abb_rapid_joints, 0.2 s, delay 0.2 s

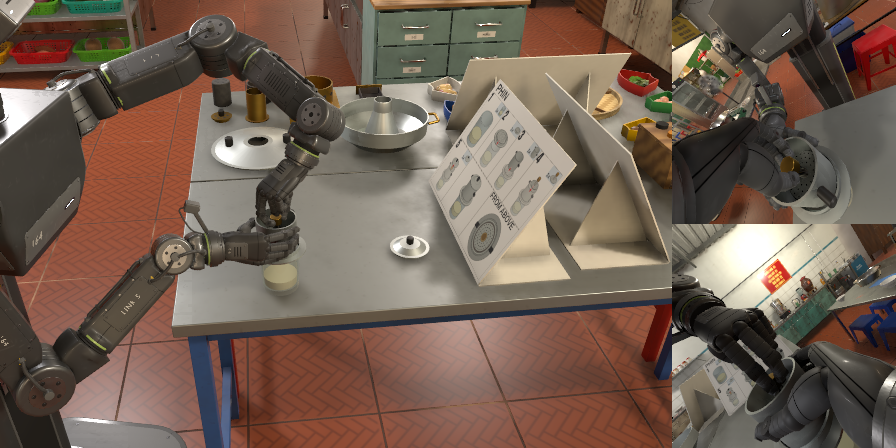R joints 10 -1 -45 114 -24 -42 112, 480 132 141, 41 91 -12, 91 -41 0, 73, tips 13 -4 104, 18 81 106, 3 81 105, -10 80 102, -23 78 90. L joints 112 33 -121 83 149 -81 -104, 480 134 161, 0 0 -100, 73 69 0, 15, tips 12 -25 104, 20 -52 105, 5 -52 105, -9 -36 47, -18 -35 43. Torso joints 681. Base. Camera 726 -898 836, -11 83 -55, 99 13 0
T_ROB_R: MoveAbsJ [9.6,-1.2,-45.3,114.4,-23.9,-41.8,111.8], vmax, fine, tool0;
T_ROB_R: g_MoveTo 72.6;
T_ROB_R: Set_thumb [12.9,-4.1,104.3];
T_ROB_R: Set_index [17.8,81.2,105.7];
T_ROB_R: Set_middle [3.3,81.0,105.1];
T_ROB_R: Set_ring [-10.3,80.4,101.8];
T_ROB_R: Set_little [-22.6,78.5,90.1];
T_ROB_L: MoveAbsJ [111.6,33.4,-121.3,82.6,148.5,-80.8,-103.6], vmax, fine, tool0;
T_ROB_L: g_MoveTo 14.6;
T_ROB_L: Set_thumb [12.2,-24.8,104.5];
T_ROB_L: Set_index [20.0,-52.3,105.0];
T_ROB_L: Set_middle [4.8,-51.7,105.1];
T_ROB_L: Set_ring [-8.7,-36.0,46.9];
T_ROB_L: Set_little [-18.2,-34.7,43.1];
Set_torso [680.9];
Set_base [0.0,0.0,0.0];

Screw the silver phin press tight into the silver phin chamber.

T_ROB_R: MoveAbsJ [9.6,-1.1,-45.3,114.3,-23.8,-41.8,111.8], vmax, fine, tool0;
T_ROB_R: g_MoveTo 57.4;
T_ROB_R: Set_thumb [11.1,17.2,105.3];
T_ROB_R: Set_index [17.2,70.9,106.3];
T_ROB_R: Set_middle [3.4,75.3,105.1];
T_ROB_R: Set_ring [-10.0,76.9,102.1];
T_ROB_R: Set_little [-22.6,78.3,90.1];
T_ROB_L: MoveAbsJ [112.1,33.9,-122.0,83.2,148.9,-79.5,-102.1], vmax, fine, tool0;
T_ROB_L: g_MoveTo 0.4;
T_ROB_L: Set_thumb [12.4,-30.1,103.3];
T_ROB_L: Set_index [19.5,-49.9,104.5];
T_ROB_L: Set_middle [4.8,-49.6,104.6];
T_ROB_L: Set_ring [-9.0,-36.4,46.9];
T_ROB_L: Set_little [-18.0,-34.7,43.1];
Set_base [0.0,-0.1,0.0];
